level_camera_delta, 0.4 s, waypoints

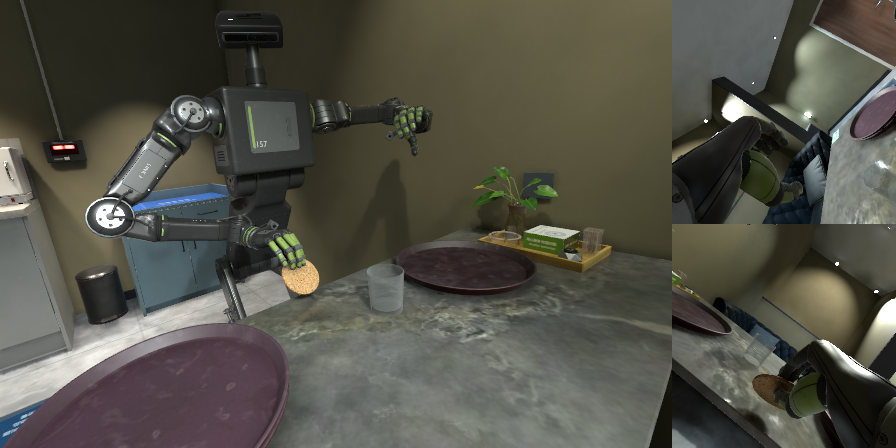R -117 284 729, 55 73 -40, 58 -68 -44, 4, tips 16 38 123, 20 55 125, 4 58 124, -12 53 120, -28 56 109. L 186 8 810, -8 65 -75, 52 68 52, 55, tips 15 -12 125, 21 -81 126, 4 -82 125, -13 -82 122, -28 -85 109. Camera 363, -2 25 97, 100 8 0

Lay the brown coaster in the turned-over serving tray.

R500472499500500500496t501507498i500493498m500498500r500499500l500498500 L500500500500500500499t500501500i500500500m500500500r500501500l500500500
